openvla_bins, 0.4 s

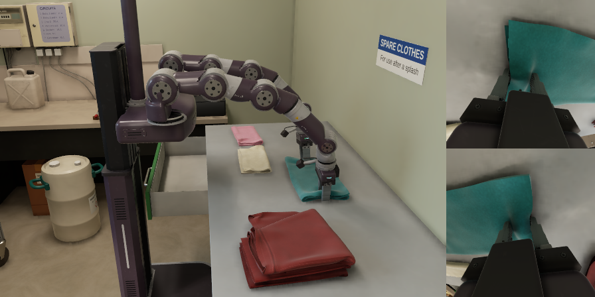R 370 163 1455, 9 83 55, 4 55 -83, 41. L 357 53 1722, 10 97 20, 3 20 -98, 46. Base. Camera 1534, -2 -92 -38

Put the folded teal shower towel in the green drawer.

128 127 131 133 126 128 78 128 129 125 123 129 127 88 128 128 128
